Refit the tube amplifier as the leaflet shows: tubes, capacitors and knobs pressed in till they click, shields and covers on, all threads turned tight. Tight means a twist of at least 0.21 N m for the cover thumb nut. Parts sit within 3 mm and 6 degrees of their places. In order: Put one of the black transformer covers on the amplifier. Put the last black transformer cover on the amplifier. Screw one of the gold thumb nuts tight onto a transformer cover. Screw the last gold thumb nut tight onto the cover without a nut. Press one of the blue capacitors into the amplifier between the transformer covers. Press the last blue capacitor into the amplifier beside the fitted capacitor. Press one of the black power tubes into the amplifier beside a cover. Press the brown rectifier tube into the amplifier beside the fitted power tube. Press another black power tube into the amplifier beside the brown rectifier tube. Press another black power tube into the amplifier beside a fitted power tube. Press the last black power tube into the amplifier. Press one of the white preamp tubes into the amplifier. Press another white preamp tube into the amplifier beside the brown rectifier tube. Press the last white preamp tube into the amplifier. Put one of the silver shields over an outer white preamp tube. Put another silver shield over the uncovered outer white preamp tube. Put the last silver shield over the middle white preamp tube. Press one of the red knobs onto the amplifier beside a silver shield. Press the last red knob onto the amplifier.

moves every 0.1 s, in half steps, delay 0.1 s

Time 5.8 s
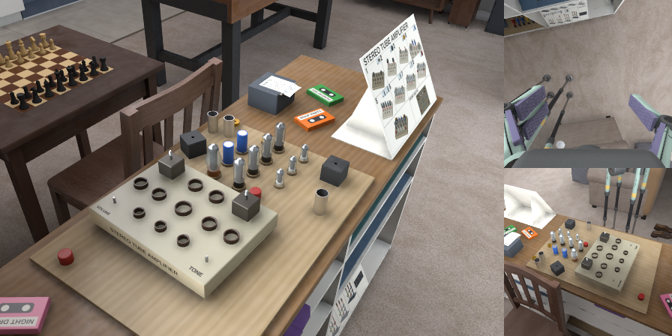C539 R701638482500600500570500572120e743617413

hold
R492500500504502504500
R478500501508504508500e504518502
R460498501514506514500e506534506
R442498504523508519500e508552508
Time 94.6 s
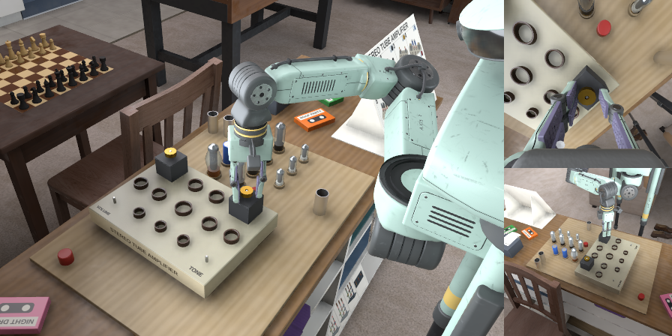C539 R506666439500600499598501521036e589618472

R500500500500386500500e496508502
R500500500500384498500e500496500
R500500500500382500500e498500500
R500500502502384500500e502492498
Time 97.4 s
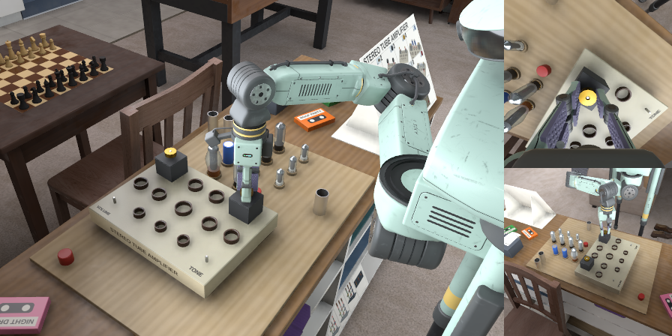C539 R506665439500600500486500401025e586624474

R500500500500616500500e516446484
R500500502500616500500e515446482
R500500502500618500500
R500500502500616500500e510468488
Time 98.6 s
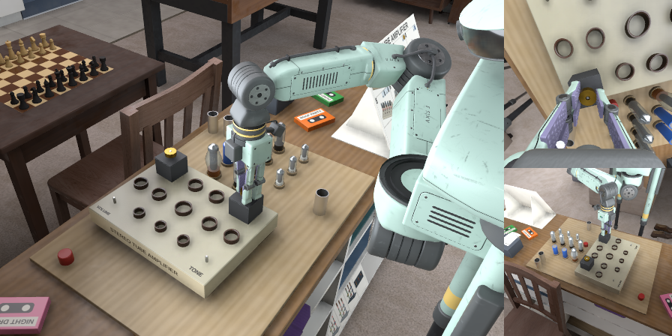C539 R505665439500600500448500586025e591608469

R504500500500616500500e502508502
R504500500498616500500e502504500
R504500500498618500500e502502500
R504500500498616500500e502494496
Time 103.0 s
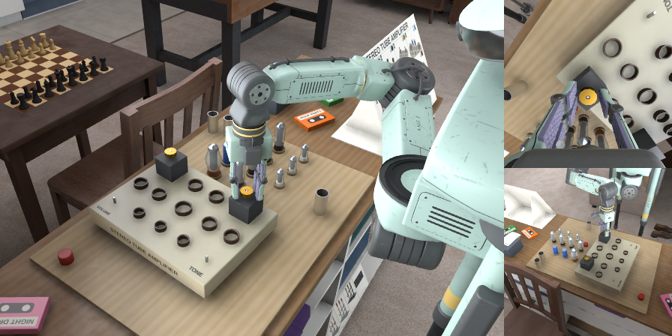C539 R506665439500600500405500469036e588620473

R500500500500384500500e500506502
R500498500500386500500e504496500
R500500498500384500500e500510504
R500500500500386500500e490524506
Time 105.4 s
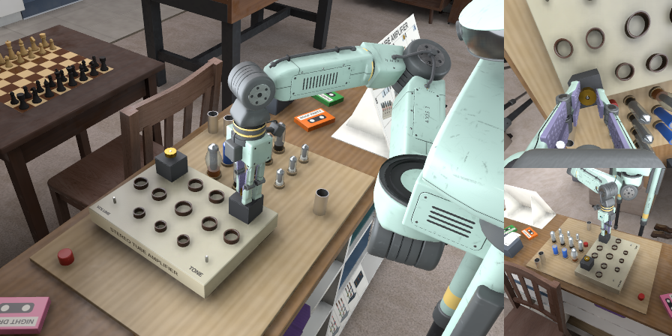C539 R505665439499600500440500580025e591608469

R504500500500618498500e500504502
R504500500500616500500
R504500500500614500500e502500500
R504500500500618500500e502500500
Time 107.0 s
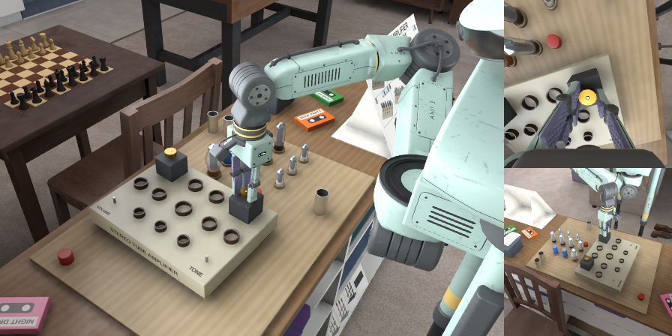C539 R506666439500600500557500418025e592601465

hold
R500500500500498500511
R500500500500494500500
R500500500500482500500
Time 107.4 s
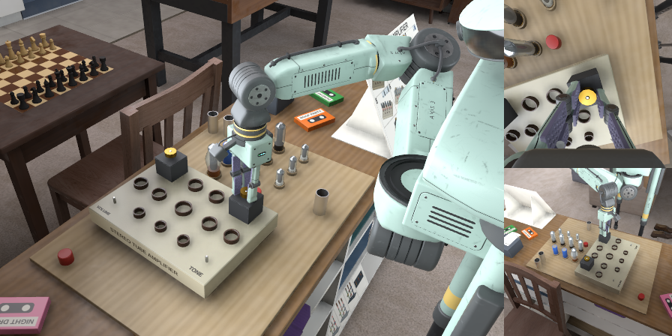C539 R506666439500600500557500418026e592601465

R500500500500464500500
R500500500500432498500
R502500500500402500500
R500502500500388500500e491552522
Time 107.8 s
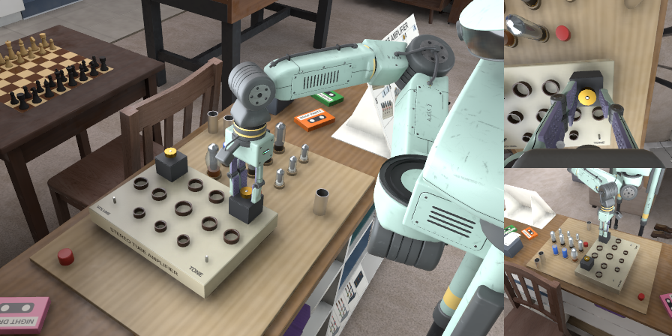C539 R506666439500600500576500435036e592605468

R502502500500386500500
R500500500502384500500
R500500500502384500500
R500500502502384500500e490526508
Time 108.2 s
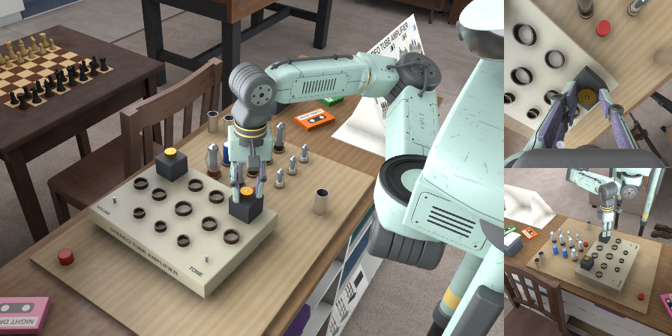C539 R506666439500600500600501509036e590617472

R500500500500388498500e494504502
R500500500500386498500e498490498
R500502500500386500500e500502500
R500500502500386500500e504498500
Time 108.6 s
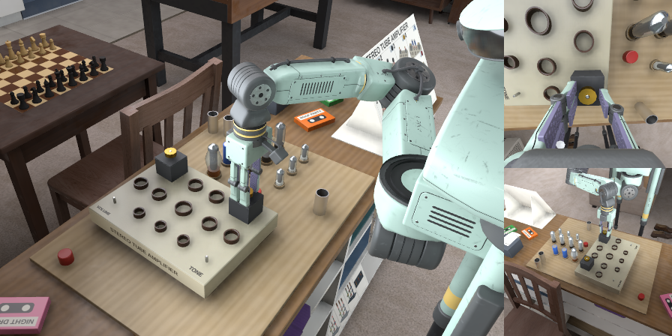C539 R506666439500600500562500579036e588620473

R500500500500384500500e498500500
R500500500500384500500e502498500
R500502500500382500500e500502500
R500500502500386500500e500494498
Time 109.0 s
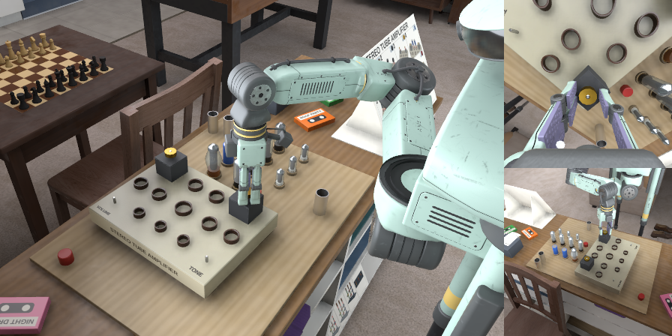C539 R506666439500600500476500597036e588620473

R498500500500384500500e500502502
R498500500500386500500e498498500
R498500500500386500500e502502502
R500500500500386500500e498506502
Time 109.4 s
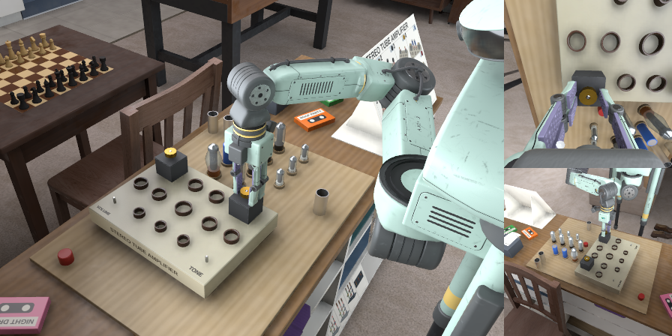C539 R506666439500600500418500557036e588620473

R500500500500384502500e500504500
R500500500500386500500e502504502
R500500500500386500500e500494498
R498500498500386500500e498504502
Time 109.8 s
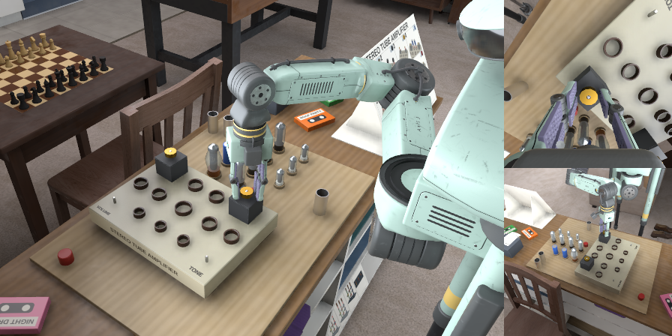C539 R506666439500600500404500471036e588621473

R500500500500392500500e502492498
R500504500500428500500
R500506500500470500500e502494498
R500506498500492500500
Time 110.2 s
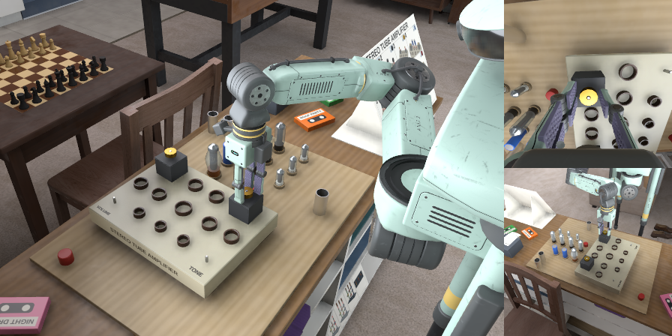C539 R506666439500600500439500420036e588620473

hold
hold
R500504500500504500490
R500504500500508500490
R500504500500520500490
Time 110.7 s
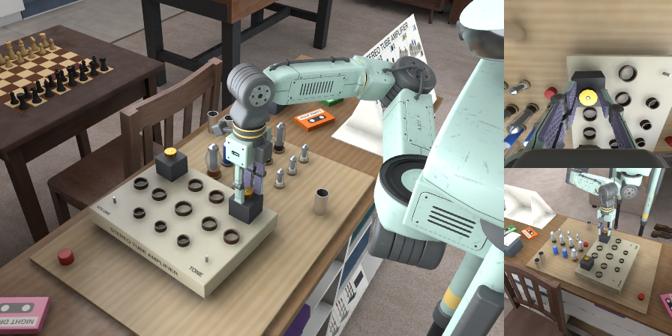C539 R506666439500600500440500420036e588619473

R500504500500536500482
R500504500500570500500e512472492
R502504502500600500500
R502504502500616500500e515446480
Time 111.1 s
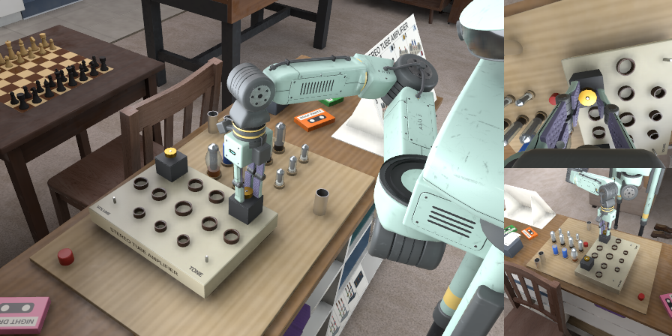C539 R505666439500600500421500438026e589617472

R502504502500622500500
R502504502500622500500e508476490
R502504502500622500500e504504502
R504504502500620500500e504504500
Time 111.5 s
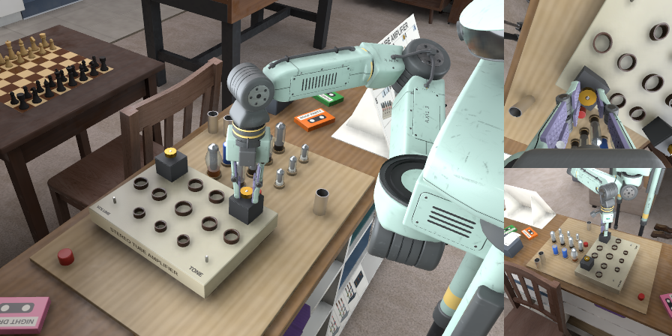C539 R505666439500600500400500504025e591608469

R504504502500616500500e504502500
R504504500500610500500e504502500
R504504500500598500500
R504504500500572500500e506492496
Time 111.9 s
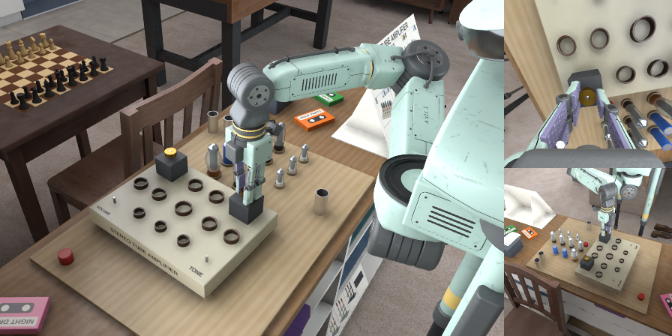C539 R506666439500600500440500580025e591609469

R504504500500546500500e504506502
R504504500500534500500e500518506
R504504500500530500500
R504504500500528500500
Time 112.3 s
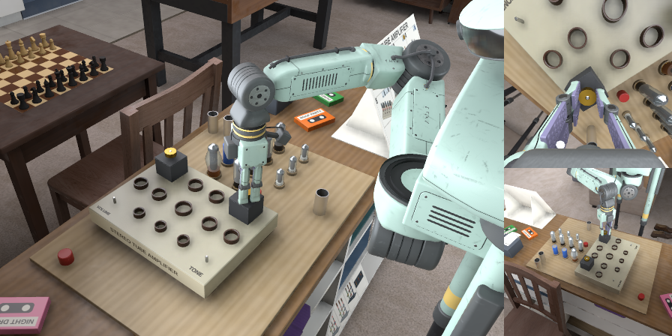C539 R506666439500600500473500596025e591609469

R504504500500530500500
R504504500500544500500e502502500
R504504500500558500500e500512504
R504504500500562500500
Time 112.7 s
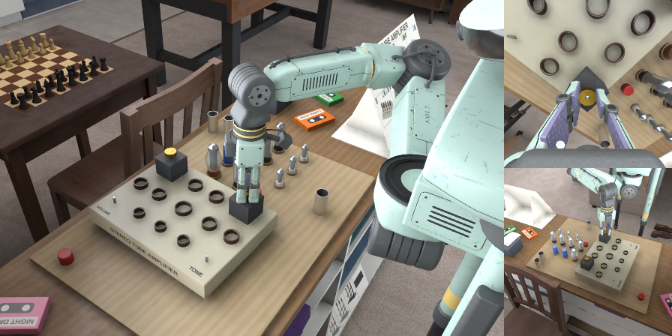C539 R506666439500600500495500600025e591609469

R504504500500560500500
R502504500500546500500
R502504500500532500500e500506502
R502504500500524500500e498518506
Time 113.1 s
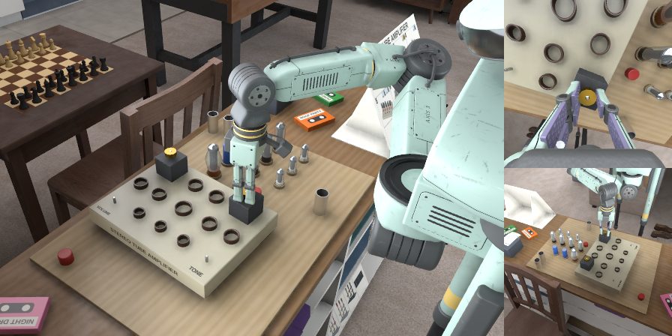C539 R506666439500600500532500595025e591607469

R502504500500522500500e498518506
R502504500500520500500
R502504500500520500500
R502504500500520500500
